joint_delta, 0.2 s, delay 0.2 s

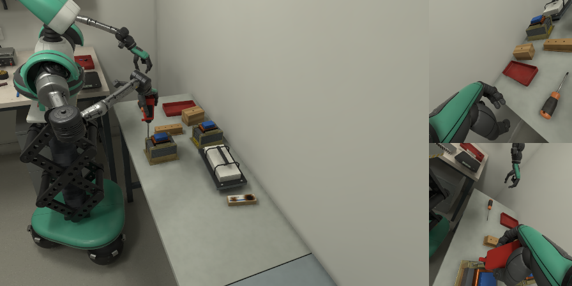R joints 63 80 -54 126 107 -65 -36, 380 -194 239, 7 -2 -100, 22 97 0, 36, tips 6 18 124, 22 66 125, 5 72 125, -12 74 121, -27 68 109. L joints 51 99 -55 130 77 -45 22, 411 319 193, 0 0 -100, -96 30 0, 30, tips 15 -24 124, 24 -69 125, 6 -69 125, -10 -41 66, -21 -39 60. Torso joints 294. Base. Camera 282 -1471 1005, 26 76 -59, 96 -26 8

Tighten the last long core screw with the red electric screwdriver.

R501474513456568417341485t524541486i498488496m499489496r501492498l500500500 L500503499503499502502499t500500500i500501500m500500500r500500500l500500500 B500500500
